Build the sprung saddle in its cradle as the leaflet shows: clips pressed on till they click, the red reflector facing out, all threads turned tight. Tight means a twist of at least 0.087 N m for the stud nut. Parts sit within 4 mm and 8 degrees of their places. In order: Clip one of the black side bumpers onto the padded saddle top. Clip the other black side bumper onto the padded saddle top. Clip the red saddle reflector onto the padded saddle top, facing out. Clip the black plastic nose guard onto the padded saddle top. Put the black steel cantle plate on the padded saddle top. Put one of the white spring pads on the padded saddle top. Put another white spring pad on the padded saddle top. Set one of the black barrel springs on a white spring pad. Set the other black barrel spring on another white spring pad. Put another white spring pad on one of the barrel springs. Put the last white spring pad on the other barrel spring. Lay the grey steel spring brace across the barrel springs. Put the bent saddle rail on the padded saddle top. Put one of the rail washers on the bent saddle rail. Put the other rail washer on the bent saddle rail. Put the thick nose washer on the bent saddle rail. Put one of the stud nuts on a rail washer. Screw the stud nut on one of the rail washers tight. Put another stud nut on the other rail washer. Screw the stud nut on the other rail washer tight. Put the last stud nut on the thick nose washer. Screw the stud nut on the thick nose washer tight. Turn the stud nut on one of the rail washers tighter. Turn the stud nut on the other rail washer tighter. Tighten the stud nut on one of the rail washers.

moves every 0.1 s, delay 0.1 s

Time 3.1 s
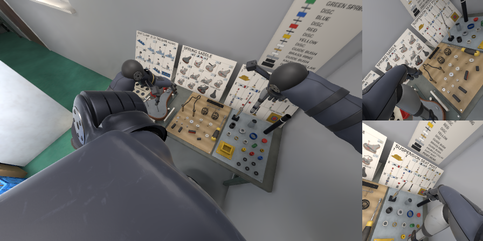C559 R586601331500600500578500563096t515488623i521606624m504606625r487607622l472604602e605554244 L483617354500600500423500437096t515512623i521394624m504394625r487393622l472396602e413608294 E550559

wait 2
R498502499499499501500
R494506498498497502500
R490510496497495504500e500515498
R486513495497494506500e500520497
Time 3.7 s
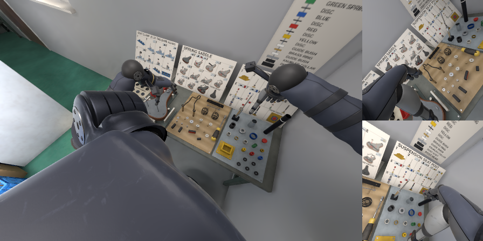C559 R583603330497600497575504566096t515488623i521606624m504606625r487607622l472604602e605557243 L483617354500600500422500437096t515512623i521394624m504394625r487393622l472396602e413608294 E550559

R484516493496492507500e499523497
R480518492495490508500e498526496
R477520490495489510500e497532494
R475520488495487511500e495536492
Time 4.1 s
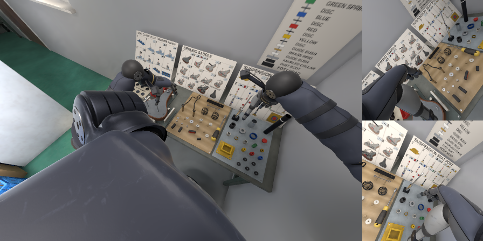C559 R574611327485598490564517575096t515488623i521606624m504606625r487607622l472604602e604568242 L483617354500600500423500437096t515512623i521394624m504394625r487393622l472396602e413608294 E550559

R475521486496486512500e493539490
R474521484497485513500e491541488
R475522482497485514500e489543485
R477521480498485515500e485545483
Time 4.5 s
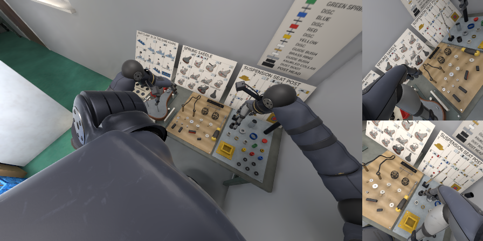C559 R565618321473595481545529584096t515488623i521606624m504606625r487607622l472604602e602582238 L483617354500600500422500437096t515512623i521394624m504394625r487393622l472396602e413608294 E550559

R501500499500500500500
hold
hold
hold
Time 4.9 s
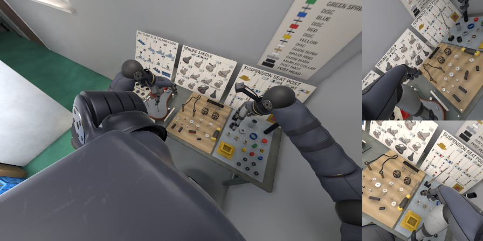C559 R564618321473595481545529584096t515488623i521606624m504606625r487607622l472604602e602582238 L483617354500600500422500437096t515512623i521394624m504394625r487393622l472396602e413608294 E550559

hold
B500500503
B500500514
B500500530
R499499501 L499500500 B500500540
R497499502500499500500 L497501501 B500500536
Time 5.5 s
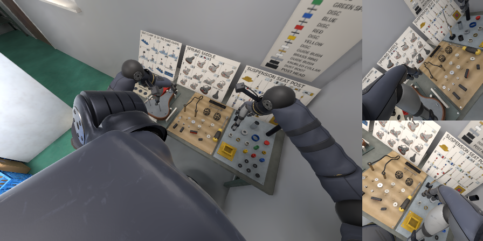C559 R564619321473594481545530584096t515488623i521606624m504606625r487607622l472604602e600582240 L482617354500600500423500437096t515512623i521394624m504394625r487393622l472396602e411608293 E550559

B500500521
hold
R504500498 L504499498
hold
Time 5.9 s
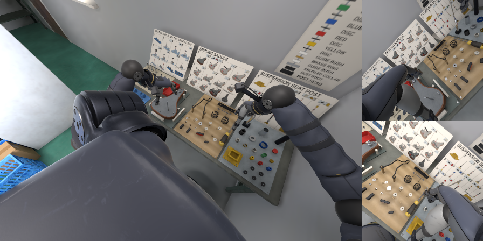C559 R564618321473594481545530584096t515488623i521606624m504606625r487607622l472604602e602582238 L483617354500600500422500437096t515512623i521394624m504394625r487393622l472396602e413608294 E550559

hold
L498500501
hold
R500500499500501500500
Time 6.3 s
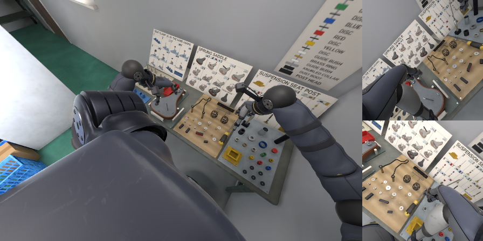C559 R564618321473594481545530584096t515488623i521606624m504606625r487607622l472604602e602582238 L483617354500600500423500437096t515512623i521394624m504394625r487393622l472396602e413608294 E550559

hold
hold
hold
R498500500
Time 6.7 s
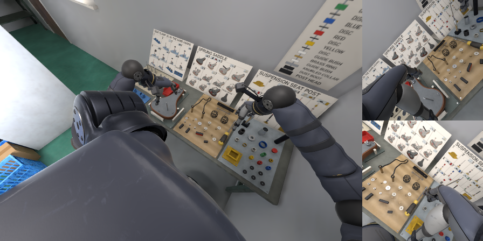C559 R564618321473594481545530584096t515488623i521606624m504606625r487607622l472604602e601582238 L483617354500600500422500437096t515512623i521394624m504394625r487393622l472396602e412608294 E550559

R496502500500501502500
R493504499500502506500
R489506498500503509500
R485508497500504512500
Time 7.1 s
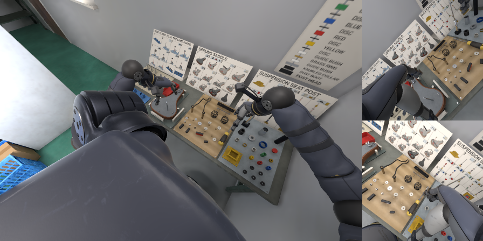C559 R562619321467593482545532583096t515488623i521606624m504606625r487607622l472604602e601585237 L483617354500600500422500437096t515512623i521394624m504394625r487393622l472396602e413608294 E550559

R480509496500505516500
R477509495499506519500
R474509495499507522500
R472508495498509524500
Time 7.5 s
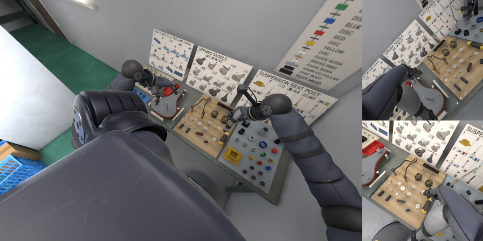C559 R552623319444582485542544579096t515488623i521606624m504606625r487607622l472604602e597594233 L483617354500600500422500437096t515512623i521394624m504394625r487393622l472396602e413608294 E550559

R472507494497511527500
R472505494496513529500
R474504493495515531500e477535478
R476502493494516533500
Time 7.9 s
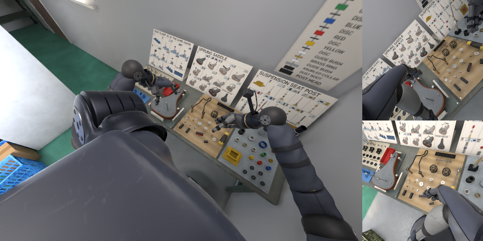C559 R540624318418557492535560572096t515488623i521606624m504606625r487607622l472604602e592604228 L483617354500600500422500437096t515512623i521394624m504394625r487393622l472396602e413608294 E550559

R480501493493517535500
R486500493492518537500
R492501492490520538500
R498502491488521538500e462528465
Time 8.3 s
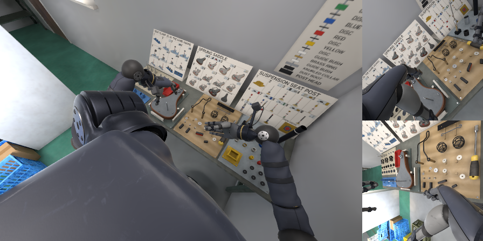C559 R531623315401502516511582556096t515488623i521606624m504606625r487607622l472604602e577621212 L483617354500600500422500437096t515512623i521394624m504394625r487393622l472396602e413608294 E550559

R504505490487521538500
R510509488486522539500
R516515485485523539500
R520520481485523539500
